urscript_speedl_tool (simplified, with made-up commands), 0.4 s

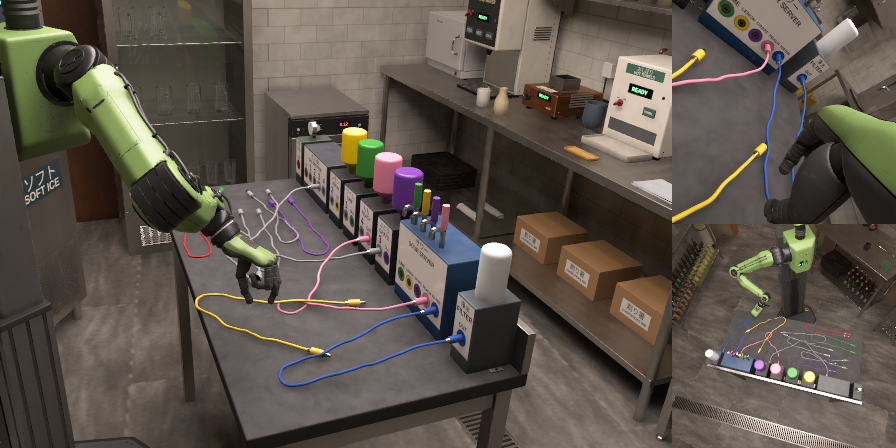R -132 724 1172, 7 96 -28, 99 -10 -8, 17, tips 15 25 124, 15 69 125, 6 43 74, -10 40 66. Base. Camera 845, 2 42 91, 100 -4 0

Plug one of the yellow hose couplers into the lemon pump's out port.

speedl(in_tool([-0.004, 0.034, 0.003, -0.05, 0.27, 0.66]), a=5)
rq_move(212)
set_thumb([0.000, 0.000, 0.000])
set_index([0.000, 0.000, 0.000])
set_middle([0.000, 0.000, 0.000])
set_ring([0.000, 0.000, 0.000])
set_base([0.000, 0.000, 0.000])
